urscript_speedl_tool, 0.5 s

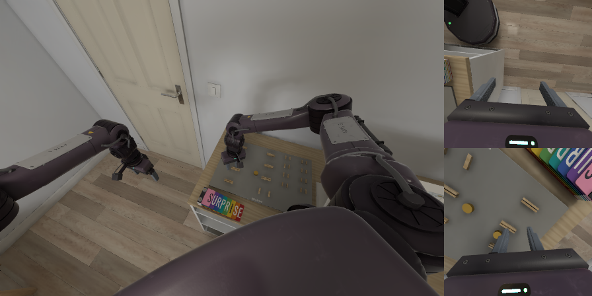R 55 676 410, 0 100 -1, -94 0 -34, 38. L -349 619 328, 0 100 0, -94 0 34, 96. Base. Head -26 52. Camera 753, 0 79 62, 100 0 0

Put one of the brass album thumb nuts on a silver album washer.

speedl(in_tool([-0.060, -0.116, 0.051, 0.01, 0.00, 0.27]), a=5) # right
rq_move(166) # right
speedl(in_tool([0.000, -0.001, 0.000, 0.00, 0.00, 0.00]), a=5) # left
rq_move(34) # left
set_base([0.000, 0.000, 0.000])
set_head([0.00, 0.00])
